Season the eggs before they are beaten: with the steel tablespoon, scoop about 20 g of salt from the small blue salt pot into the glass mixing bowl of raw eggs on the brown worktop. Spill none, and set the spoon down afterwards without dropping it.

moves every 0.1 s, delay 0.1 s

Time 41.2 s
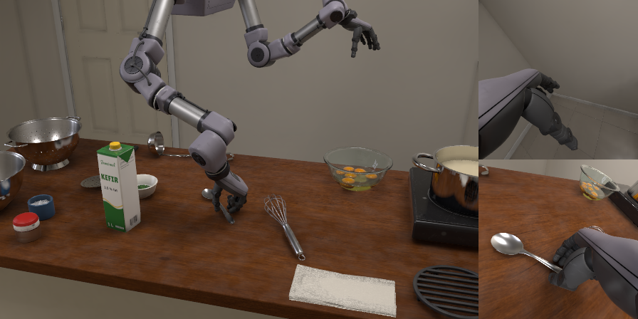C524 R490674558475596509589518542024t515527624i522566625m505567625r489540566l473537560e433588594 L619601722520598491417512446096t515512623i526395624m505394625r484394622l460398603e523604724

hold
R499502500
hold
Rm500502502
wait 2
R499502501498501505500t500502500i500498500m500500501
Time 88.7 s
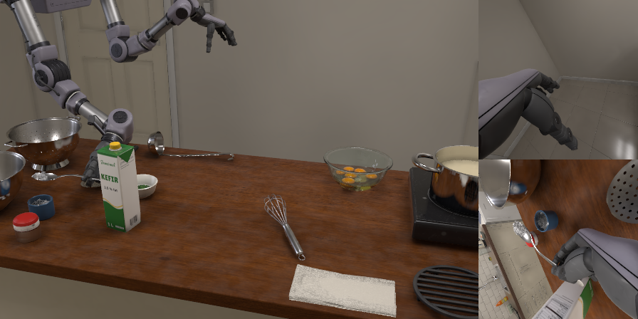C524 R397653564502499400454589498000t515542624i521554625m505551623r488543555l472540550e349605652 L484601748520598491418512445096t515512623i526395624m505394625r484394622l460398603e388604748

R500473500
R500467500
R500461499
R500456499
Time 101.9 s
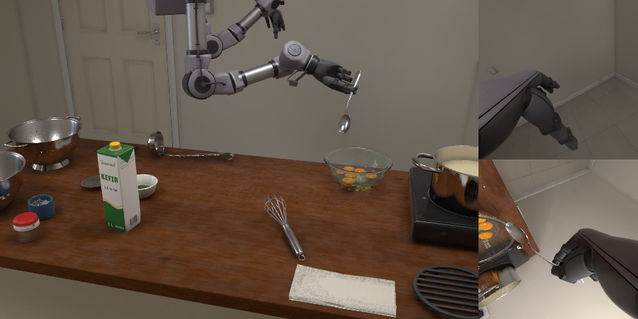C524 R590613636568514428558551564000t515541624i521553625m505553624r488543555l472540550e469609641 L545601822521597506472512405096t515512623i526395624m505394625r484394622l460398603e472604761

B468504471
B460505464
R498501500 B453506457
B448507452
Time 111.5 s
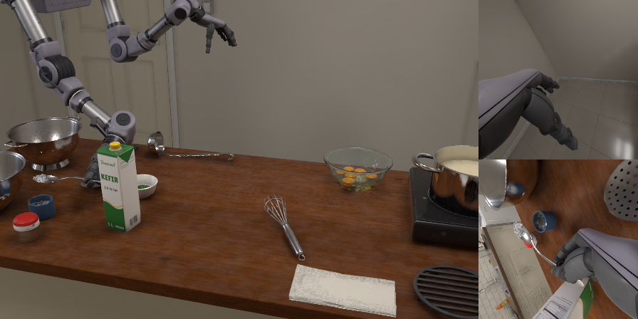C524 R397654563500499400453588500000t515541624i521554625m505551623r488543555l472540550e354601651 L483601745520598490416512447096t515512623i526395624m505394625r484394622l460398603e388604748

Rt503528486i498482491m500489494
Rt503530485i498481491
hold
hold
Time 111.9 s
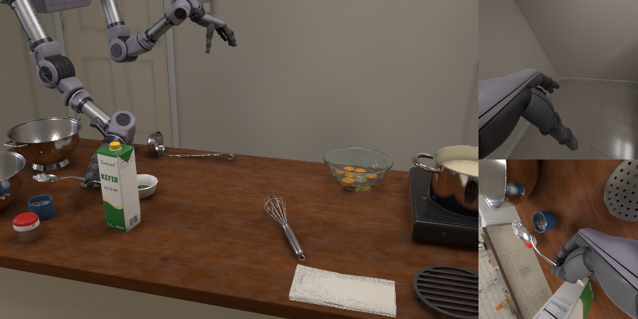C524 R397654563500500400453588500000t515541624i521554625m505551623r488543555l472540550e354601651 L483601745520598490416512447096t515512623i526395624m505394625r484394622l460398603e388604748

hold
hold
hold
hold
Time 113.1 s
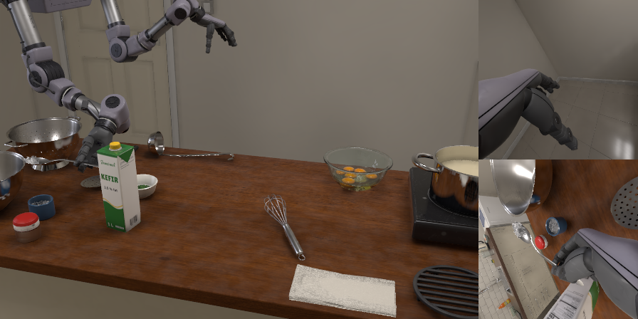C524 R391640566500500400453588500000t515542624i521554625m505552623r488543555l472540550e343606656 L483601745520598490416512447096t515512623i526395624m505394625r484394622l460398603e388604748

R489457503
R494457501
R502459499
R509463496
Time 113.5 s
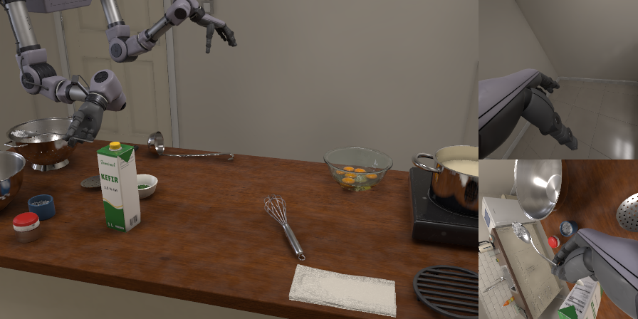C524 R387621567500500400453588500000t515542624i521554625m505552623r488543555l472540550e337608657 L483601745520598490416512447096t515512623i526395624m505394625r484394622l460398603e388604748

R514468494
R517475493
R517482494
R515489495
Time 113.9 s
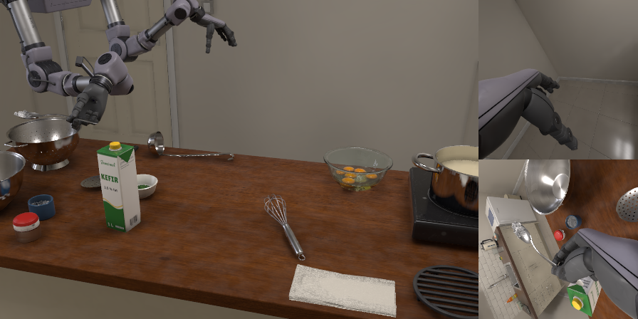C524 R393609565500500400453588500000t515542624i521554625m505552623r488543555l472540550e343606654 L484601745520598490416512447096t515512623i526395624m505394625r484394622l460398603e388604748

R510494496
R506498497
R503499499
hold
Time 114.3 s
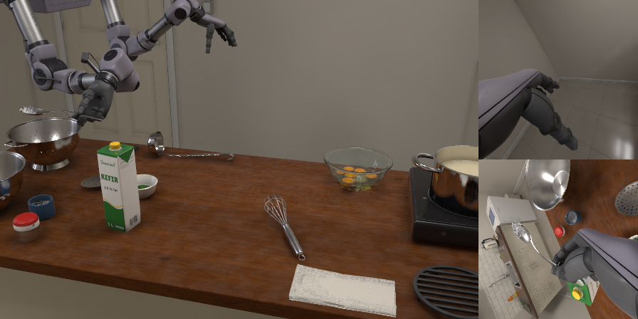C524 R397607563500500400453588500000t515542624i521554625m505552623r488543555l472540550e349604652 L483601745520598490416512447096t515512623i526395624m505394625r484394622l460398603e388604748

hold
hold
B502500502
B508499507
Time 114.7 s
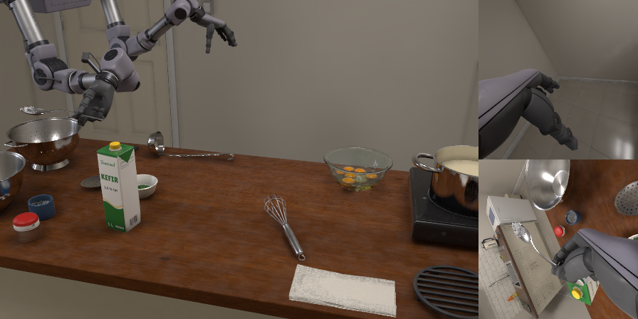C524 R397606563500500400453588500000t515542624i521554625m505552623r488543555l472540550e349604652 L483601745520598490416512447096t515512623i526395624m505394625r484394622l460398603e388604748

B517499515
B527498524
B535498531
B543497538
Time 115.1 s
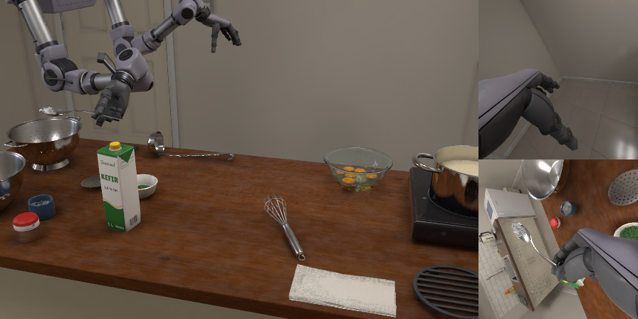C524 R410607563504500400453588498000t515542624i521554625m505552623r488543555l472540550e358604650 L488601748520598491418512443096t515512623i526395624m505394625r484394622l460398603e393604747

B550497544
B555497549
B560498554
B563498557
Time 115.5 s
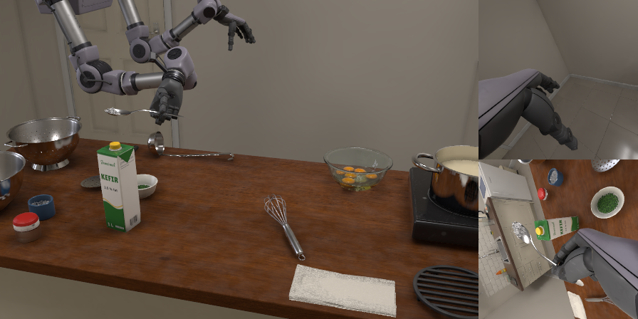C524 R457606566519499402454588491000t515542624i521554625m505552623r488543555l472540550e387604644 L506601760522597494428512432096t515512623i526395624m505394625r484394622l460398603e409604745

B566498559
B570498562
B570498562
B568497561
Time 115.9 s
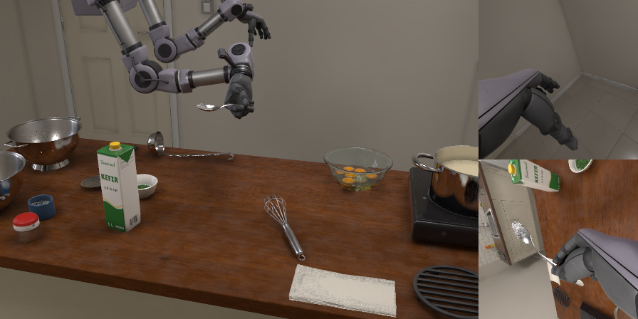C524 R505606576535499406456588483000t515542624i521554625m505552623r488543555l472540550e428604643 L522601777522597498440512421096t515512623i526395624m505394625r484394622l460398603e431604746

R499501500 B565497559
B563498557
B560498554
B553498547
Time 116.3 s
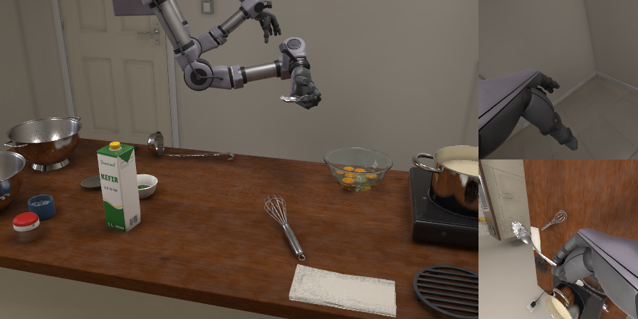C524 R562606601553499415460588475000t515542624i521554625m505552623r488543555l472540550e469604649 L538601800522597502457512410096t515512623i526395624m505394625r484394622l460398603e453604752

B547497542
B540497536
B533498530
Ri498480490 B525499522
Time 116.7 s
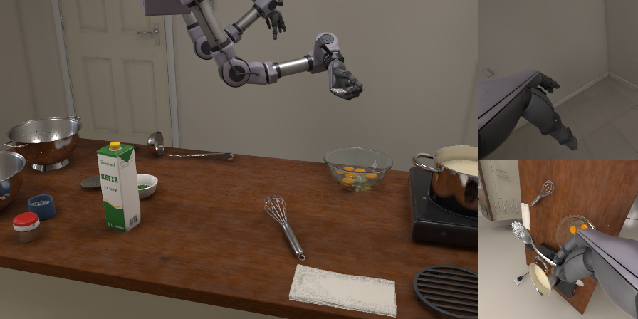C524 R593606621563499422464588470000t515542624i521554625m505552623r488543555l472540550e497604658 L545601816522597505468512406096t515512623i526395624m505394625r484394622l460398603e468604758

B515499514
B506499506
hold
hold
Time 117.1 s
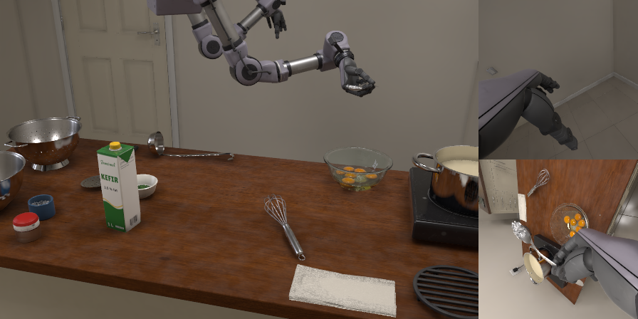C524 R602606628566500424465588469000t515542624i521554625m505552623r488543555l472540550e506604663 L547601821521598506472512405096t515512623i526395624m505394625r484394622l460398603e473604760

hold
hold
R502503500
R504506499
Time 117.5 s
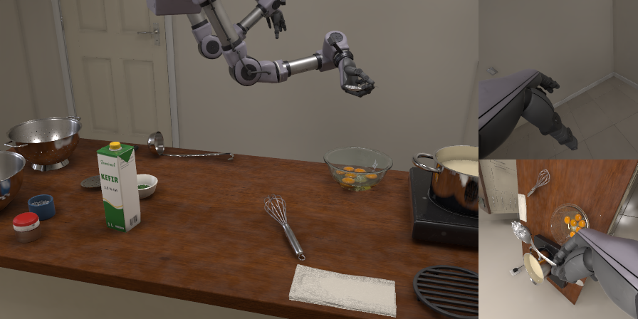C524 R601607627566500425465588469000t515542624i521554625m505552623r488543555l472540550e506604662 L547601821521598506472512405096t515512623i526395624m505394625r484394622l460398603e473604760

R506511499500501500500
R508516498500502500500
R510523497500503500500
R511529496500503500500
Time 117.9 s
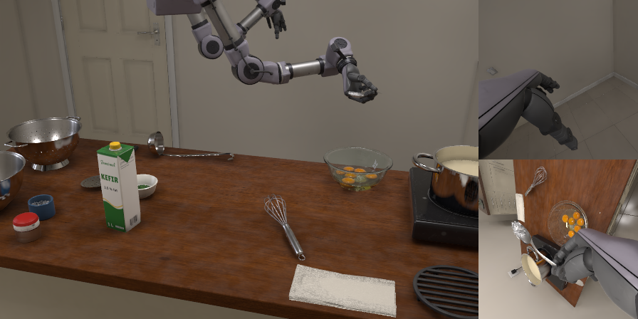C524 R604613626564499423464588469000t515542624i521554625m505552623r488543555l472540550e508603663 L547601821521598506472512405096t515512623i526395624m505394625r484394622l460398603e473604760

R512535496500503501500
R511538495500503501500
R508537494500504500500
R505532494500503500500
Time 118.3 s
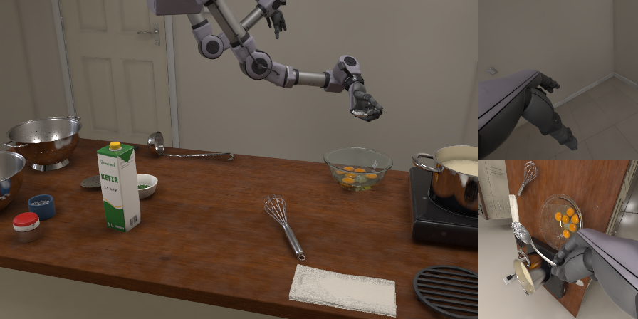C524 R609628624559499420462588471000t515542624i521554625m505552623r488543555l472540550e515599664 L547601821521598506472512405096t515512623i526395624m505394625r484394622l460398603e473604760

R503527495501502501500
R501521496501502501500
R500514498
R500508499
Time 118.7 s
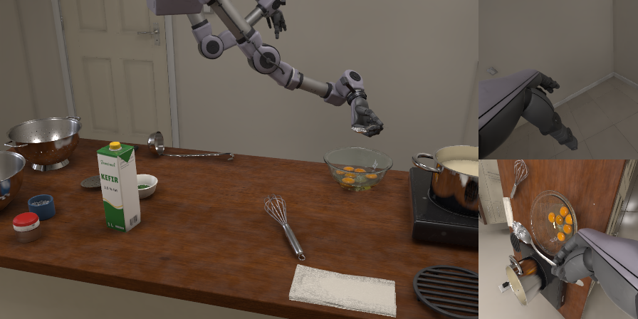C524 R610639622556499417461588472000t515542624i521554625m505552623r488543555l472540550e521595665 L547601821521598506472512405096t515512623i526395624m505394625r484394622l460398603e473604760

R500504499t503526487i498481491m500491496
Rt502519491i499485493m500494497
Rt503521491i499484493m500493497
Rt503525488i499483492m500491495
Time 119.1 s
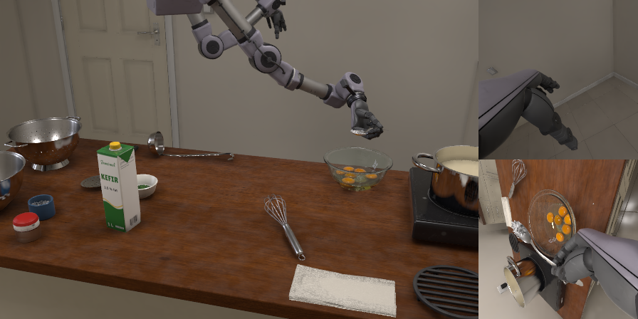C524 R610640622556499417461588473000t515541624i521554625m505552624r488543555l472540550e522594665 L547601821521598506472512405096t515512623i526395624m505394625r484394622l460398603e473604760

Rt504528486i498481491m500490494
R500500500t504530485i498480490m500489494
R499500500
R499500499m500490494
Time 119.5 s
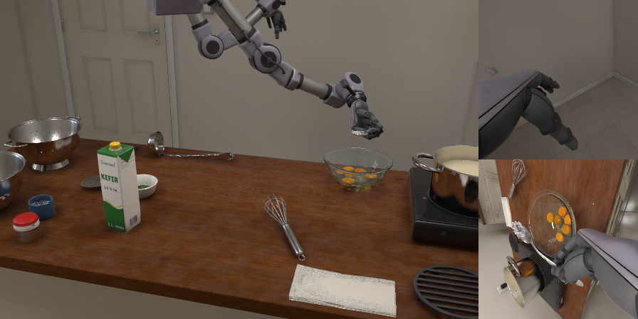C524 R610641622556500417461588473000t515541624i521554625m505551624r488543555l472540550e522594665 L547601821521598506472512405096t515512623i526395624m505394625r484394622l460398603e473604760

hold
hold
hold
R500500500502501497500
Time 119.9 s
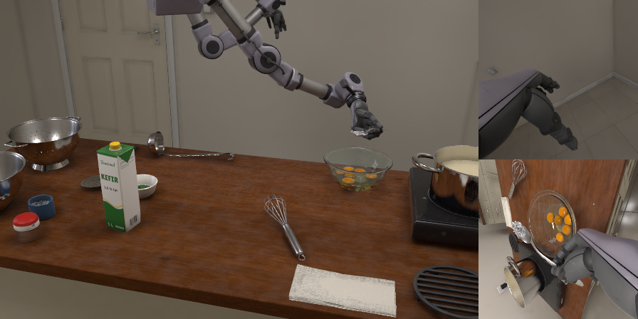C524 R610641622556500417461588473000t515542624i521554625m505551624r488543555l472540550e522594665 L547601821521598506472512405096t515512623i526395624m505394625r484394622l460398603e473604760

R500499500505500494500
R500498500509499491500
R500497500511499488500
R501497500512500487500
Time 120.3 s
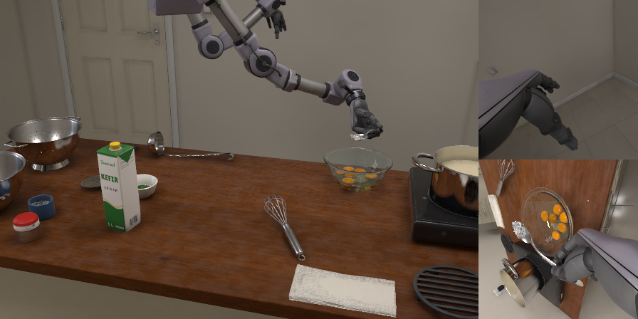C524 R610640622557502418471594482000t515542624i521554625m505551624r488543555l472540550e518597663 L547601821521598506472512405096t515512623i526395624m505394625r484394622l460398603e473604760

R500497500512500488500
R500497500512499487500
R499496499512499487500
R498494497512499487500
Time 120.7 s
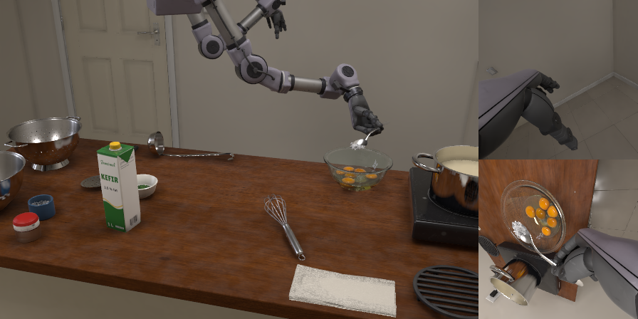C524 R610639622558506419490599500000t515542624i521554625m505551624r488543555l472540550e511601659 L547601821521598506472512405096t515512623i526395624m505394625r484394622l460398603e473604760

R497493496512500487500
R496494496512500487500
R496493496512500487500
R495492495512500487500
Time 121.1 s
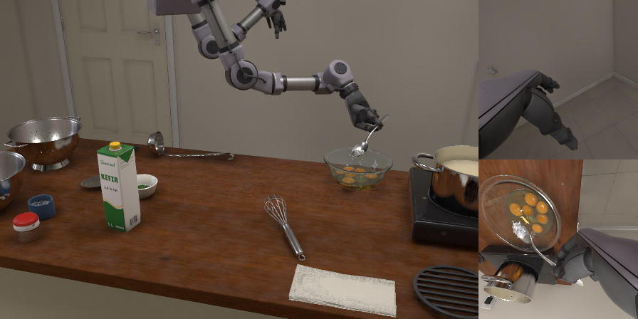C524 R608636620560510420509598519000t515542624i521554625m505551624r488543555l472540550e503605652 L547601821521598506472512405096t515512623i526395624m505394625r484394622l460398603e473604760

R495492494512500488500
R494492493512500487500
R493491492512500487500
R491491491512499487500
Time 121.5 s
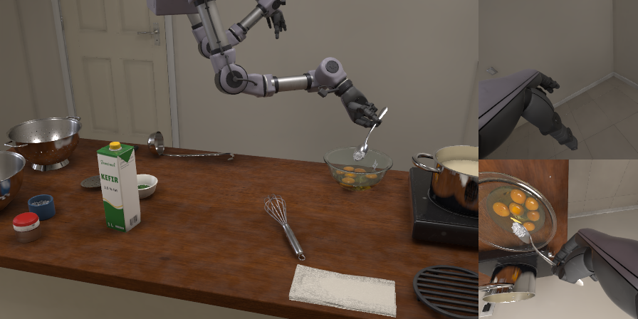C524 R606633618562513422528589537000t515542624i521554625m505551624r488543555l472540550e495606643 L547601821521598506472512405096t515512623i526395624m505394625r484394622l460398603e473604760

R491490491512499487500
R491490491513500487500
R492491491512500487500
R492492491512500487500
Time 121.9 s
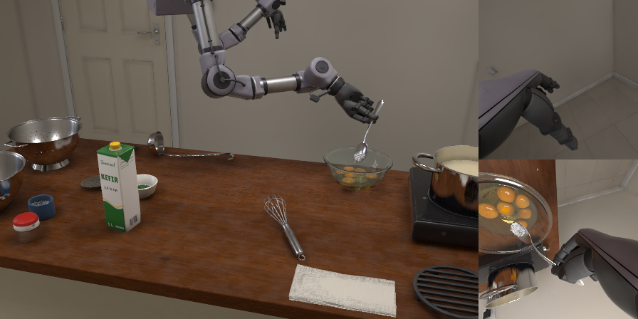C524 R602629614565516425543573553000t515542624i521554625m505552624r488543555l472540550e485605630 L547601821521598506472512405096t515512623i526395624m505394625r484394622l460398603e473604760

R491493490512500487500
R490494489512500487500
R489496489512500487500
R489496489512500486500
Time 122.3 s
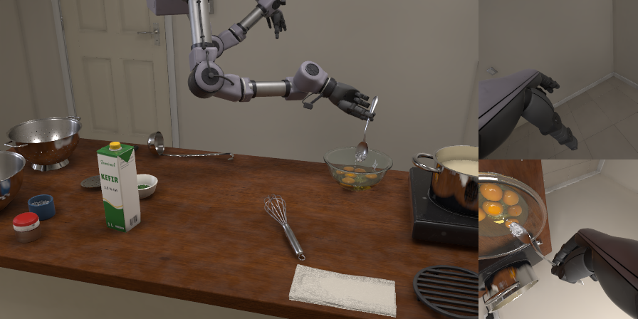C524 R598626610568517428556552565000t515542624i521554625m505552624r488543555l472540550e477600616 L547601821521598506472512405096t515512623i526395624m505394625r484394622l460398603e473604760

R489497489512500487500
R490498489512499488500
R490498490511499489500
R490499491511500489500
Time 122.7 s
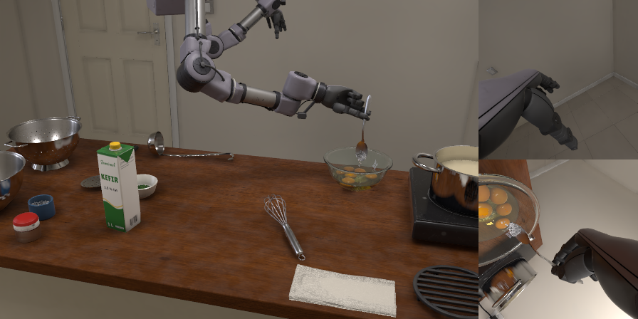C524 R594625606571516432563529572000t515542624i521553625m505552624r488543555l472540550e471590603 L547601821521598506472512405096t515512623i526395624m505394625r484394622l460398603e473604760

R490499490512500488500
R492498491511500489500
R494498492509499491500
R496499496506499494500
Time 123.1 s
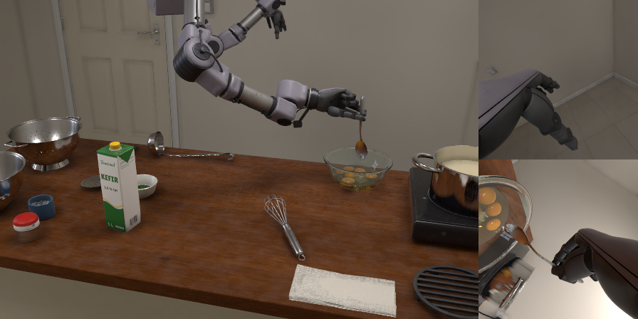C524 R590624602573516434566509575000t515542624i521553625m505552624r488543555l472540550e470579592 L547601821521598506472512405096t515512623i526395624m505394625r484394622l460398603e473604760

hold
Rt503526488i499483492m500490495
Rt502519492i499486494m500493496
hold
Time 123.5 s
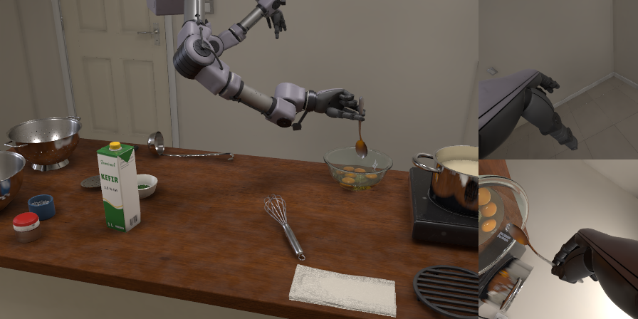C524 R589624601575515435565502576000t515542624i521553625m505552624r488543555l472540550e471577590 L547601821521598506472512405096t515512623i526395624m505394625r484394622l460398603e473604760

Ri499487494
Rm500492496
hold
hold
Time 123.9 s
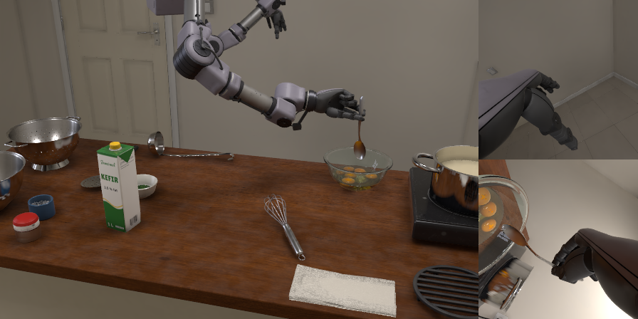C524 R589624601575515435565502576000t514541624i521553625m505553624r488543555l472540550e471577590 L547601821521598506472512405096t515512623i526395624m505394625r484394622l460398603e473604760

hold
R501498501499501501500
R503496503497501503500
R507493506494500506500
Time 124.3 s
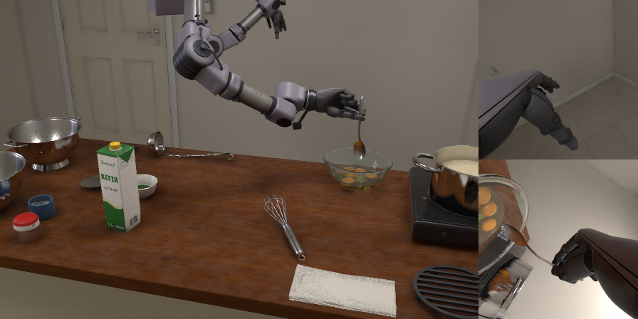C524 R589623601574516434566503575000t514541624i521553625m505553624r488543555l472540550e471577591 L547601821521598506472512405096t515512623i526395624m505394625r484394622l460398603e473604760

R509490508491500509500
R510489510490500510500t503523490i499486494m500490495
R510490511490500511500t504526488i499485493m500488494
R511489511489500511500t504530484i499483491m500487492
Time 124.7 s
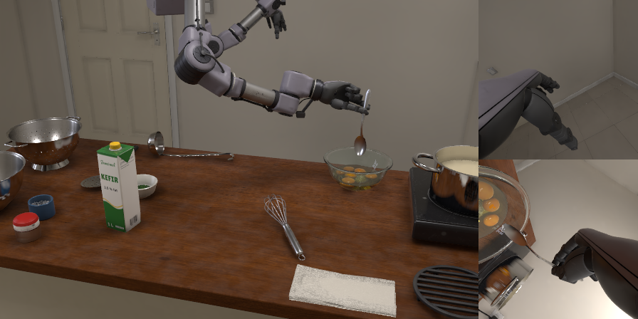C524 R593619605572517432564522573000t514541624i521553625m505553624r488543555l472540550e471582594 L547601821521598506472512405096t515512623i526395624m505394625r484394622l460398603e473604760

R511489511488500511500t504530485
R511489512488500512500i498482491m500486492
R509491510490500511500t505530485
R507494508493500508500
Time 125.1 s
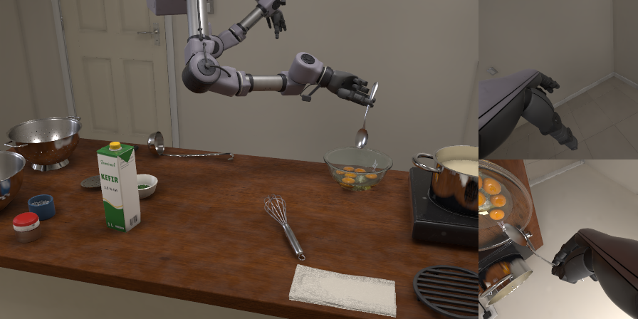C524 R598614610569517430558544568000t514541624i521553625m505552624r488543555l472540550e474591604 L547601821521598506472512405096t515512623i526395624m505394625r484394622l460398603e473604760

R504497504496500504500t505529486i499483492m500487493
Rt503521491i499487494m500491495
Rt503520492m500491496
hold
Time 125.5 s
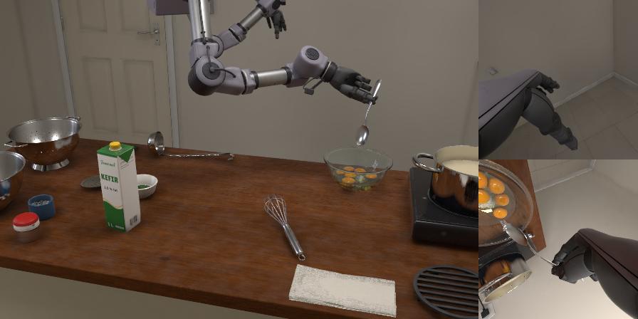C524 R599613611569517429556551566000t514541624i521553625m505553624r488543555l472540550e478595609 L547601821521598506472512405096t515512623i526395624m505394625r484394622l460398603e473604760

hold
hold
hold
hold
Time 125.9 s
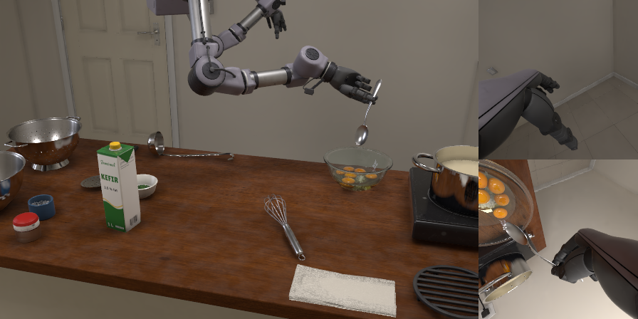C524 R599613611568517429556550566000t515541624i521553625m505553624r488543555l472540550e478595609 L547601821521598506472512405096t515512623i526395624m505394625r484394622l460398603e473604760

hold
R496496500499500502500
R491493501497500504500
R484492502495500507500
